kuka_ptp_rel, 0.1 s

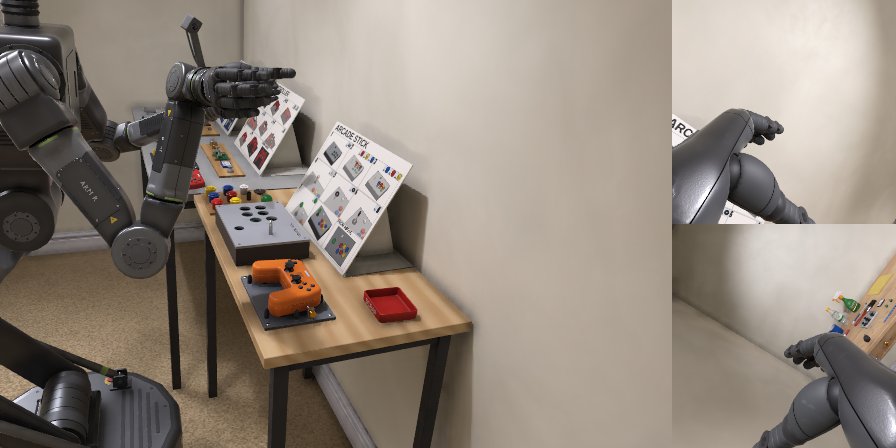R joints 32 15 -2 135 -63 -88 113, 401 -432 486, 84 -52 15, -53 -85 3, 96, tips 15 -12 123, 21 106 124, 4 106 125, -13 107 122, -28 104 102. L joints 16 36 -21 120 67 -3 54, 472 99 365, 26 -95 17, -87 -30 -39, 96, tips 15 12 123, 21 -106 124, 4 -106 125, -13 -107 122, -28 -104 102. Torso joints 303. Base. Camera 207 -1246 612, 33 86 -39, 94 -32 7

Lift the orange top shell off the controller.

R: PTP_REL {A1 0.03, A2 -0.02, A3 -0.08, A4 -0.01, A5 -0.07, A6 -0.02, A7 -0.01}
L: PTP_REL {A1 0.02, A2 0.10, A3 -0.04, A4 -0.01, A5 0.06, A6 0.09, A7 0.03}
SET_base({forward 13.7, left -24.7, turn_left -1.74})
